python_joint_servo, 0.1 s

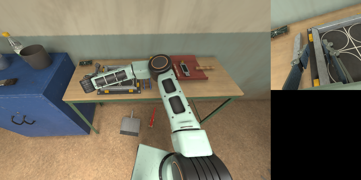R joints -18 81 72 95 -141 83 -73, 502 538 893, 81 25 -53, 29 -96 0, 39. Torso joints 324. Base. Camera -7 155 1453, 59 16 -79, 26 -97 0
arm.servo_j([-0.319, 1.415, 1.264, 1.654, -2.459, 1.456, -1.270])
arm.gripper.move(0.039)
torso.move(0.324)
base.move(0.000, 0.000, 0.000)

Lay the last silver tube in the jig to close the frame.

arm.servo_j([-0.386, 1.401, 1.292, 1.631, -2.415, 1.516, -1.270])
arm.gripper.move(0.049)
torso.move(0.325)
